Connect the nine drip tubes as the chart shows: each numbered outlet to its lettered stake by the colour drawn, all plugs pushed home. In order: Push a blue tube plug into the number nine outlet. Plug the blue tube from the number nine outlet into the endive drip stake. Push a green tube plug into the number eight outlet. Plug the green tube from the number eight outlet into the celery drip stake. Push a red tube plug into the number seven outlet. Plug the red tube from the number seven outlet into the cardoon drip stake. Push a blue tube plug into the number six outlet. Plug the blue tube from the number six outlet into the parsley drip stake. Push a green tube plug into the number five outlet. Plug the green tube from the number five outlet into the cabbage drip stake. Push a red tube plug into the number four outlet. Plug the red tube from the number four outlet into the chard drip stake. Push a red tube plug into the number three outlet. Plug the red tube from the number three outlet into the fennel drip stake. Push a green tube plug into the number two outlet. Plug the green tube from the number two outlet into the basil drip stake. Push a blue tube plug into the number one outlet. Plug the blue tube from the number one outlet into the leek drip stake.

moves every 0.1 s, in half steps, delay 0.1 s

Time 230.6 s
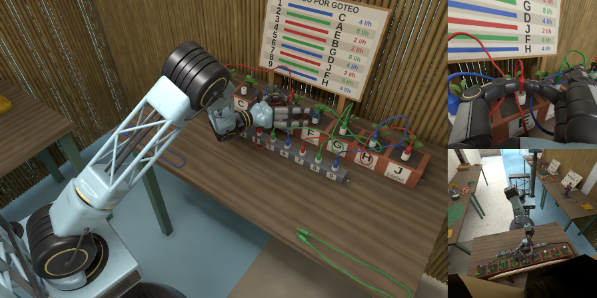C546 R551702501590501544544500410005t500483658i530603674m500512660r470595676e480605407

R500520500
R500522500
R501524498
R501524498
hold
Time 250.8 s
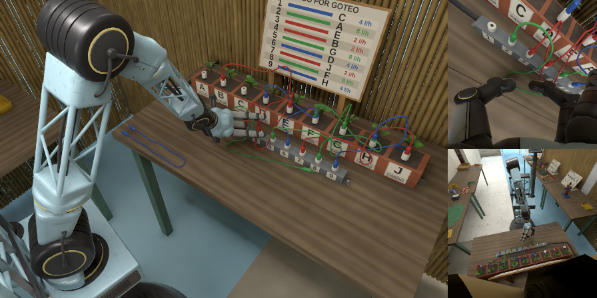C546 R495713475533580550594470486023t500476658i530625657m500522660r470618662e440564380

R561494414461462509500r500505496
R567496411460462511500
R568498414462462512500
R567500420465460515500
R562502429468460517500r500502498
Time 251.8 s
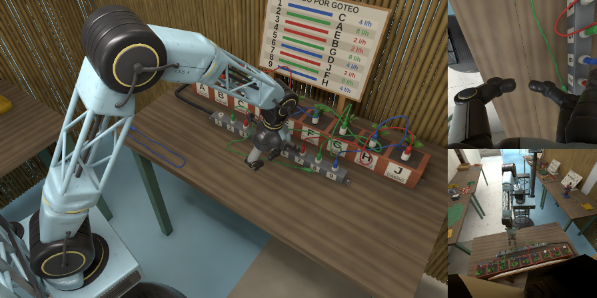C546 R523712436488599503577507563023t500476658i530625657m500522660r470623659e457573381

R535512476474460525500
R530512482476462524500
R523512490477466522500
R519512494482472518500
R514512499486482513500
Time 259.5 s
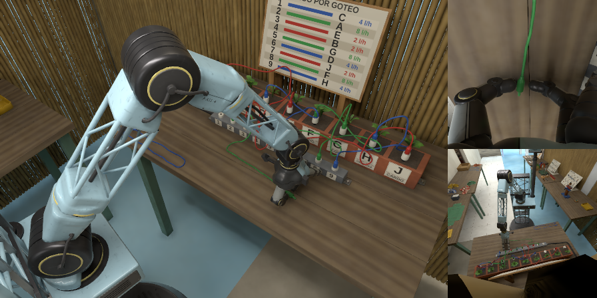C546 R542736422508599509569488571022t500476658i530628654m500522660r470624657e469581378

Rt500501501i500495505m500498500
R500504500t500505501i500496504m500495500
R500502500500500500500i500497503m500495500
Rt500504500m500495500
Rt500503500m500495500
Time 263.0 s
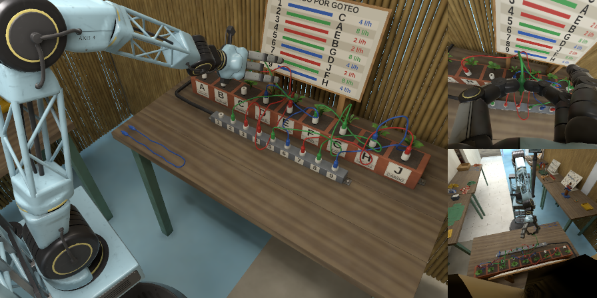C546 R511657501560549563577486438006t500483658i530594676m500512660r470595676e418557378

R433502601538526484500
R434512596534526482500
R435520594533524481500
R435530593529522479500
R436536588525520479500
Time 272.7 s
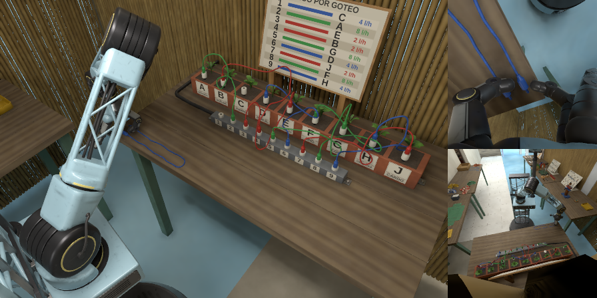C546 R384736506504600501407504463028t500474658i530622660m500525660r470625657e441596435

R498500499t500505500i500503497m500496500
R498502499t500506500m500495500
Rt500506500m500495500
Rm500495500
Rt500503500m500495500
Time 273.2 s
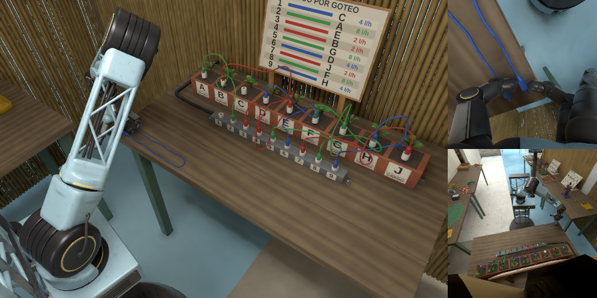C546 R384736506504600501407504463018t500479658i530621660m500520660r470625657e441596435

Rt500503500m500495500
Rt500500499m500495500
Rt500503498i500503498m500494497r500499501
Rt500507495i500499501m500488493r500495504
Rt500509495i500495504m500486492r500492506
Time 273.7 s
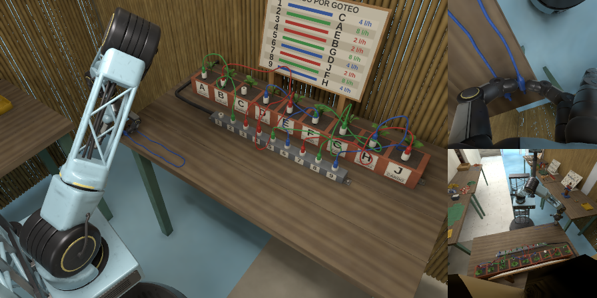C546 R384736506504600501407504463011t500480658i530622660m500514660r470625657e441596435

Rt500508496i500492506m500489494r500492506
Rt500508497i500492506m500489495r500492506
R503498499i500492506m500488494r500492506
R504484497498498499500t500509496i500492505m500486493r500492505
R507464495496494495500t500510495i500492505m500485491r500492505
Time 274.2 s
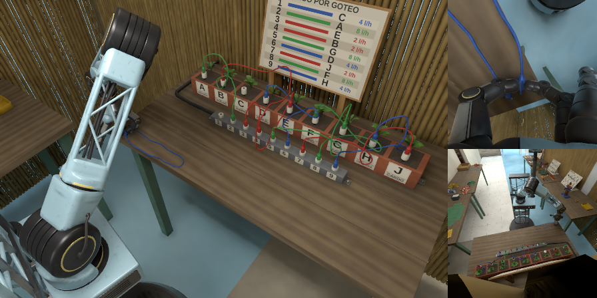C546 R385735505504600501407504463007t500483657i530611668m500513659r470611668e441595434

R520442488490484485500m500484491r500492505
R535428480484472476500t500511495i500493504r500492505
R548422478479466471500i500493504r500492505
R556422475478464468500m500483490r500492504
R566426474478464464500
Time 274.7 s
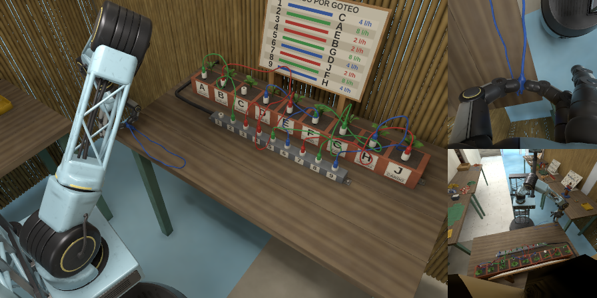C546 R395717501524597491421514441006t500484658i530600674m500513660r470599674e437588429

R571430472479464462500t500510494i500497501
R581432475481464458500r500497501
R591436478482464457500
R598442481482466457500i500497501e483476477
R605448485485466456500e489480478
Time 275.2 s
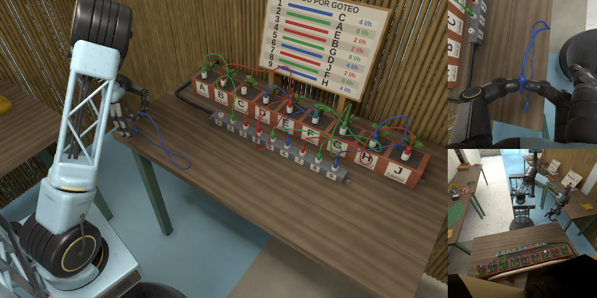C546 R417700494558581490451525416006t500484658i530597675m500513660r470594676e430580422

R610460492485466456500
R609468499485466456500
R606482508484466458500
R603492515483464459500
R595504521483462459500
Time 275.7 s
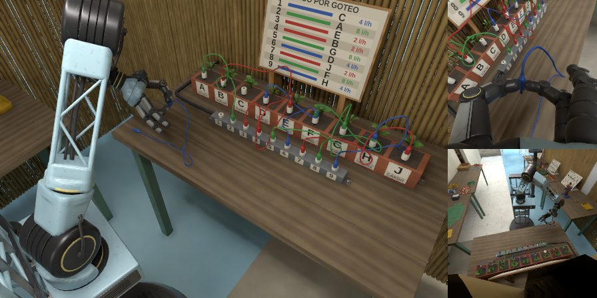C546 R442692495582557501484523404006t500484658i530595676m500513660r470594676e430577418

R589512524485462460500
R583520528486462459500
R579528530487464459500
R574536535491464457500e529552549
R571544537496464457500
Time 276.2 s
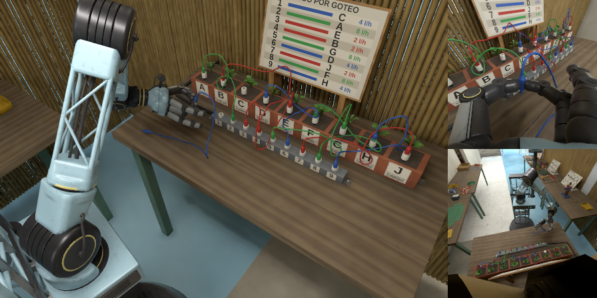C546 R465696502593528523522508403006t500484658i530595676m500513660r470594676e433582424

R570556543502466458500
R568562547505468464500
R558564544506478476500
R545558535
R527546526
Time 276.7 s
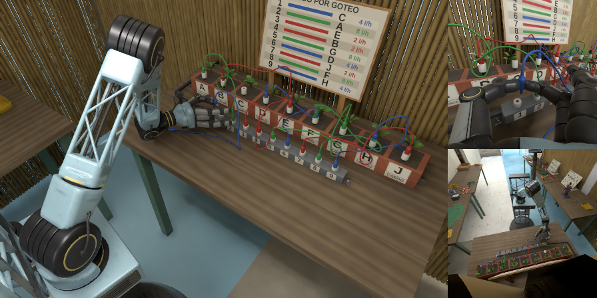C546 R482711514589501545545500411006t500484658i530595676m500513660r470594676e443604441

R518534514
R509518505
hold
hold
hold
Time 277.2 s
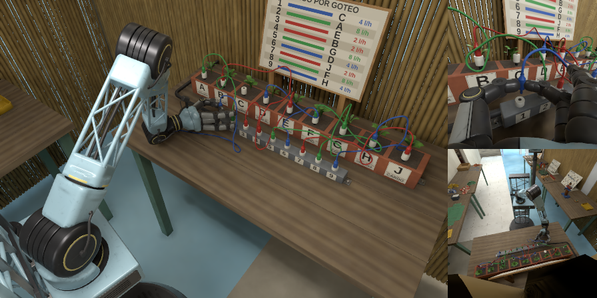C546 R484715516589501546546500411006t500484658i530595676m500513660r470594676e444609444

hold
hold
hold
R499504502503498499500t500513493m500480488r500501500
R499508502t500517489i500501500m500473482
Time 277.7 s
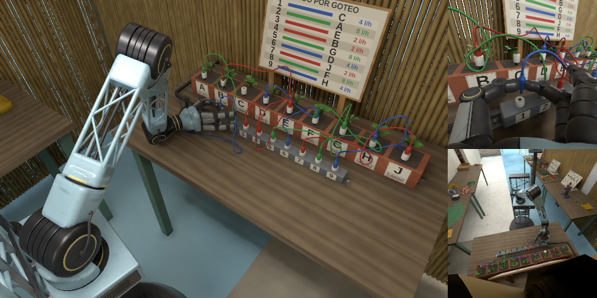C546 R484715516589500546546500411006t500484658i530595676m500513660r470595676e444609444

R499512502m500473481
R497512501t500518489i500499500m500472481
R497512501i500499500m500472480r500499500
R500512500
R503512499
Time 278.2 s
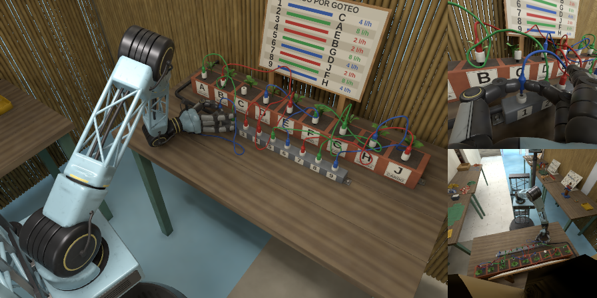C546 R484718517589500546546500411006t500484658i530594676m500513660r470595676e445611445

R501512498
R500512500
R500510500
R500512500
R500516500
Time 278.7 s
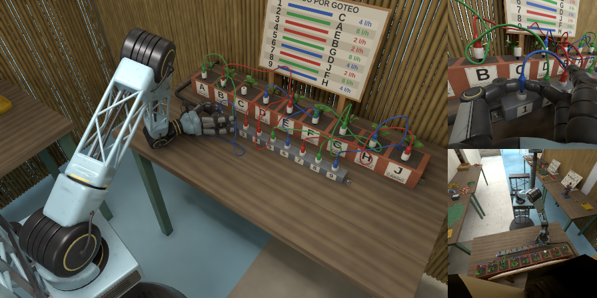C546 R484721517589500546546501411006t500484658i530595676m500513660r470594676e445614447

R500516500
R500516500
R500520500
R501522498
hold
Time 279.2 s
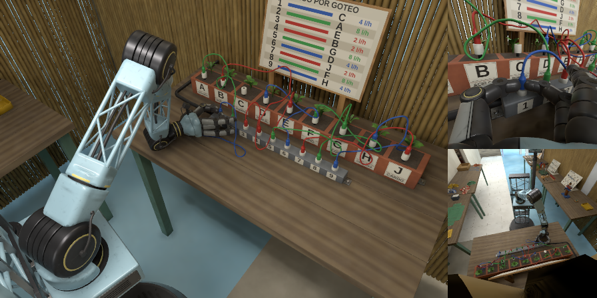C546 R484723517589499546546501411005t500485658i530595676m500513660r470594676e446616448

hold
R500510500500500500500
R500508500t500512492i500508496m500479486r500508496
R500506500t500501498i500517491m500495495r500517491
Rt500492501i500523487m500507499r500525484
R495504497t500491501i500517489m500509500
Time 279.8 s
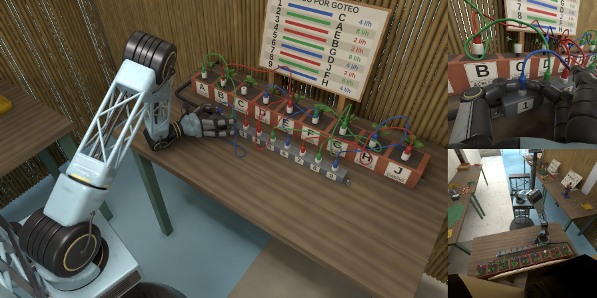C546 R484723517589499546546501411007t500484657i530609669m500514659r470609669e446616448

R489498494t500490501i500515488m500510500r500514490
R479488493501502503500t500495500i500506494m500506501r500507495
R470484493498506508500t500499499i500508493m500501500r500505496
R461478493492514519500
R456474493488522527500
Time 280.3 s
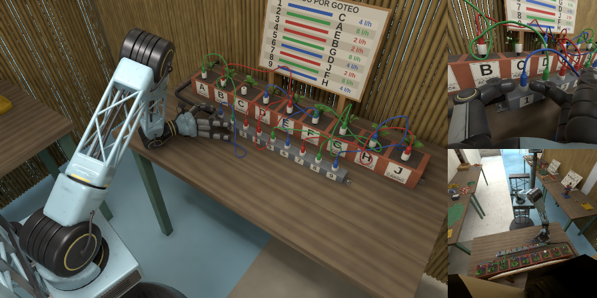C546 R479722516590503544544501410024t500476658i530619662m500522660r470623658e444614448

R458472494486528535500
R460474495488530541500i500505496
R462474496490530545500
R464472495492530545500
R469472495495530547500i500501499
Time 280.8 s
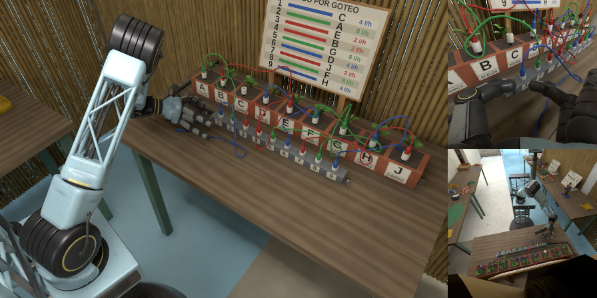C546 R468716513591537520520503402022t500476657i530624657m500522660r470624657e442601439

R467470494497530548500
R466468491501528550500
R463466489503524549500
R464464488505522550500e539470439
R465466486507522551500e544476437
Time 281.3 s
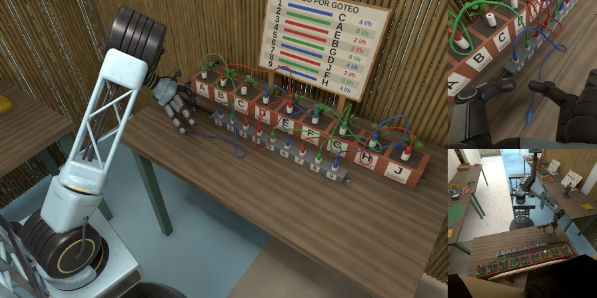C546 R458708511570571501494507400022t500476657i530625657m500522660r470624657e446591426

R475476487507522551500
R485488490503524551500
R494500495501526550500
R501508498501526550500
R504512497500524547500
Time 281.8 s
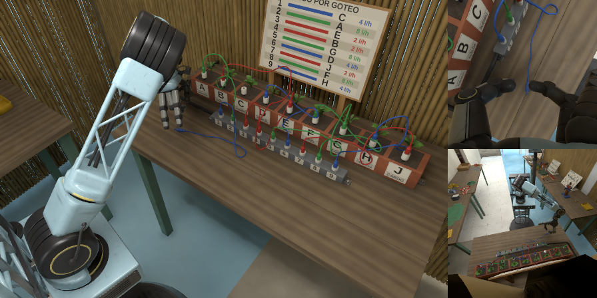C546 R452705508533594493471504405022t500476657i530625657m500522660r470624657e458590414

R505514498501522546500
R504520500502520539500
R505522498501516532500
R504524497500510521500
R503522499500506513500
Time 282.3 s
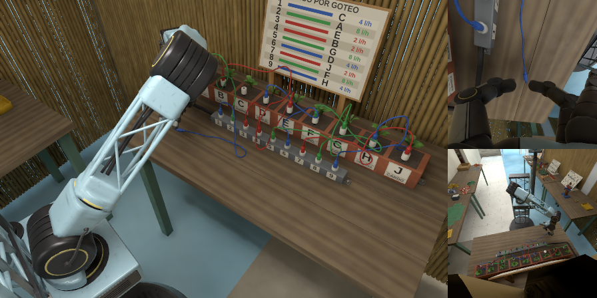C546 R452710508498600491455491411022t500476657i530625657m500522660r470624657e475600408

R500514500
hold
hold
hold
hold
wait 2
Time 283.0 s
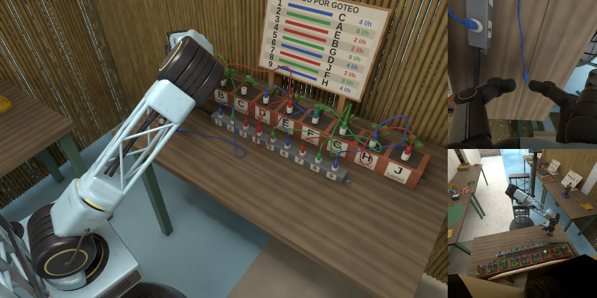C546 R452712508495599491454490412022t500476657i530625657m500522660r470624657e477602408

R494512499500496500500
R486526497500490500500
R473548495500484500500
R464562495500480500500
R462570496500478500500
R466568496500478500500
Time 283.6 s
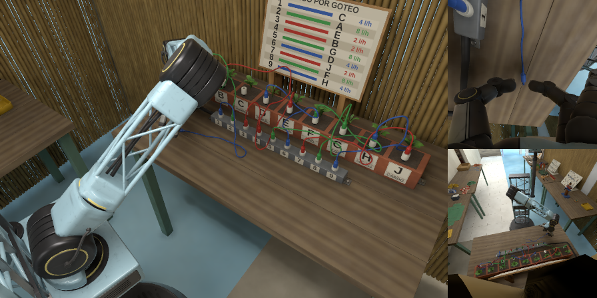C546 R447721507496599490463490408022t500476657i530625657m500522660r470624657e478606411

R480560496500486500500
R490548497
R496534500
R500522500502500501500
hold
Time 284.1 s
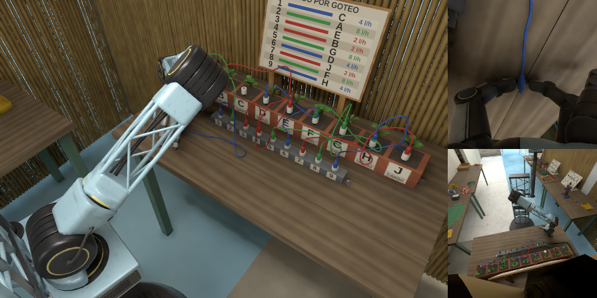C546 R442735506497599490473489404022t500476657i530625657m500522660r470624657e479613417

R501502498
hold
Rt500500501
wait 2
R500502500t500503500m500497500
Rt500505500m500495500
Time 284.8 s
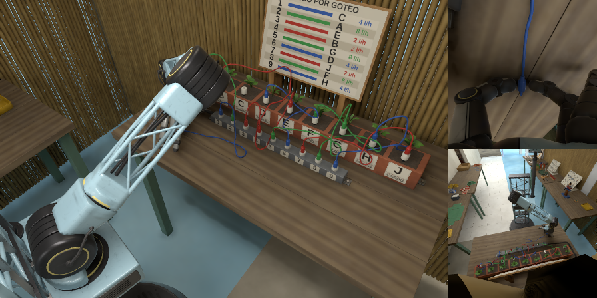C546 R442736506497600491473490404022t500477658i530625657m500521660r470624657e479613417

hold
Rm500495500
Rt500503500m500495500
hold
Rt500499500m500498499
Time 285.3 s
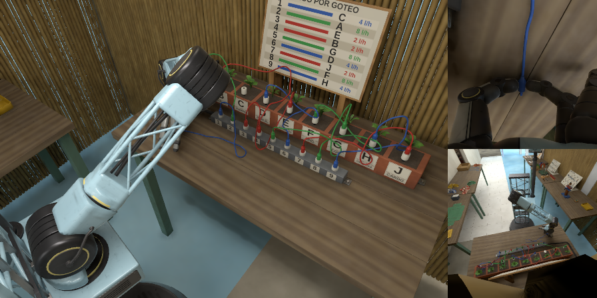C546 R442736506497600491473490404011t500482657i530625657m500515660r470624657e479613417

Rt500503498i500496504m500492495r500496504
Rt500507496i500493506m500486492r500493506
Rt500509495i500493506m500485491r500493506
Rt500510495i500492506m500485492r500492506
Ri500492506r500492506
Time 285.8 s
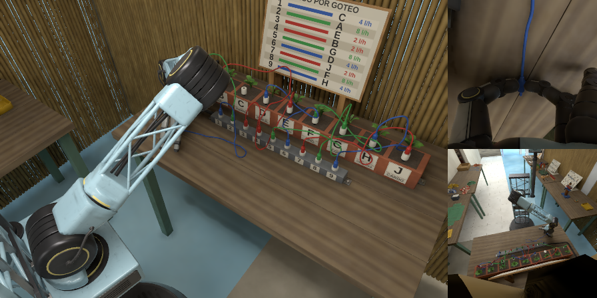C546 R442737506497599490473490404008t500482657i530619662m500513659r470618662e479613417

Ri500492506r500492506
Ri500492505r500492505
Ri500492505r500492505
R502492501499500497500i500492505r500492505
R502478501499498493500i500492505r500492505
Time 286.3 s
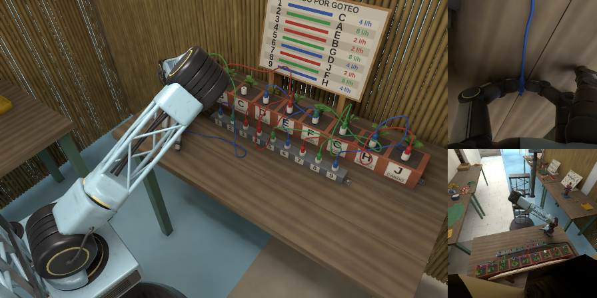C546 R442736506497599490473490404007t500483657i530607670m500513659r470607670e479613417

R506460501502496483500t500510495i500493504m500485492r500492504
R511444501502494470500
R518432505503490461500e432432505
R520424508504486454500i500498501m500484492r500496501e424432507
R530420507504486450500e421432504
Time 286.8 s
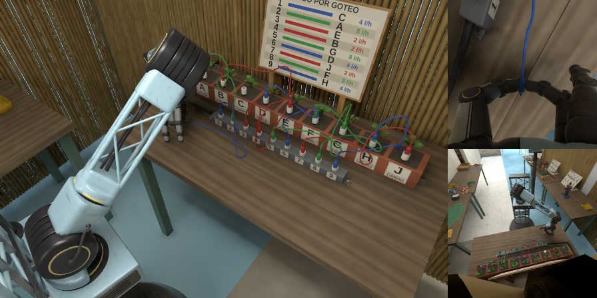C546 R446724507520598493478497403007t500483657i530599675m500513659r470597675e469602418

R534416509505484448500
R539416512505484448500
R545414513505482448500
R552408514505482448500
R557404516506480449500
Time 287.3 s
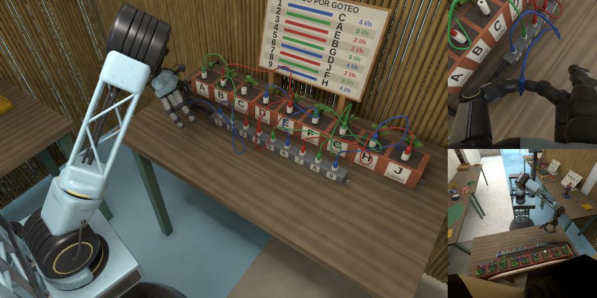C546 R458699511564577504496508400007t500483657i530598675m500513660r470594676e448584416

R565406518505480451500
R570408521505480451500
R576414524504480450500e478482486
R577422525504478450500e488488489
R578434528504476450500e496496495
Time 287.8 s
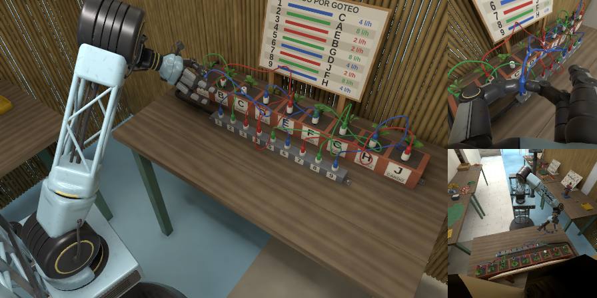C546 R475678516586548518516509402007t500483657i530598675m500513660r470594676e441578412

R577450529504474450500
R576474531505474453500
R575494533507476456500
R570520535508478463500
R565550536508482472500
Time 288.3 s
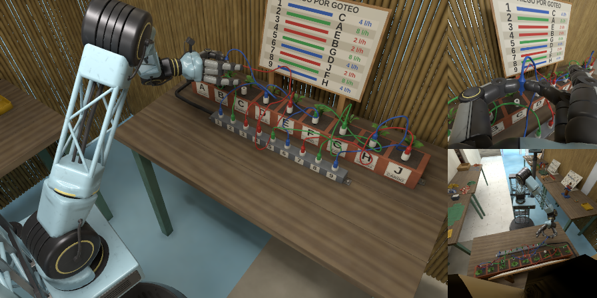C546 R495668524592511539539502408007t500483657i530598675m500513660r470594676e443580414

R557574537506490480500
R548592534
R534594529502498496500
R526584520
R516564513
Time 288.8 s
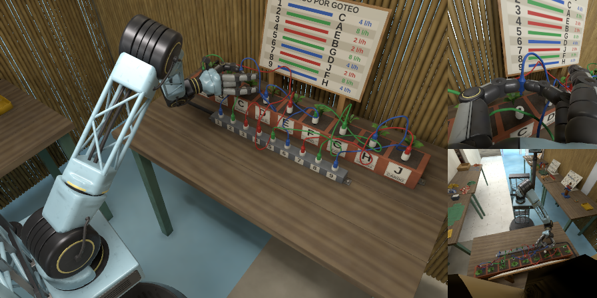C546 R507688533590500544544500410007t500483657i530598675m500513660r470594676e454597427

R511542508
R507524504t500511494i500499500m500483490
hold
hold
Ri500498501
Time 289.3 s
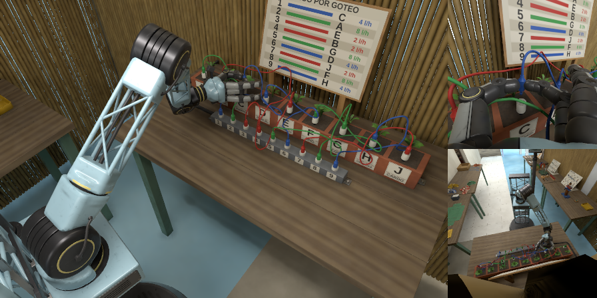C546 R509696534590500545545500410007t500483657i530597676m500513660r470594676e457605432

hold
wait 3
R499502497
R497506496
R496510495
R497512496
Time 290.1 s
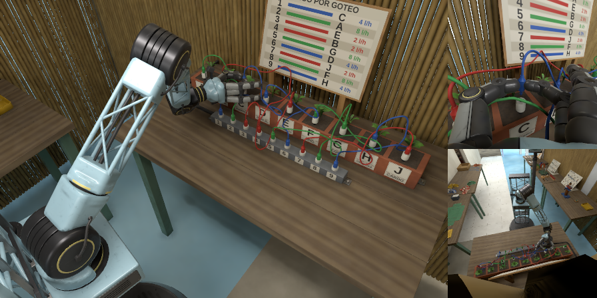C546 R509697534589500545545500411007t500483657i530595677m500513660r470594676e457605433

R499512497
R499512497
R498512499
R498512499
R501512498
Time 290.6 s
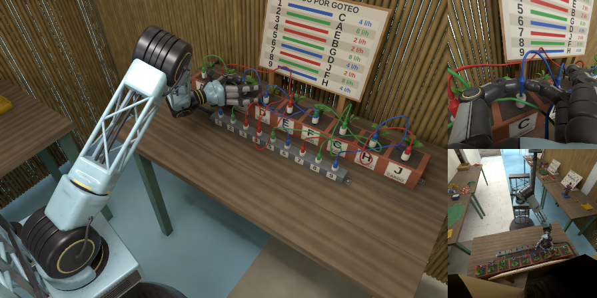C546 R508700534589500545545500411007t500483657i530595677m500513660r470594676e458607433

R501512498
R498510499
R498508499
hold
hold
Rt500513493i500500499m500480488r500501500
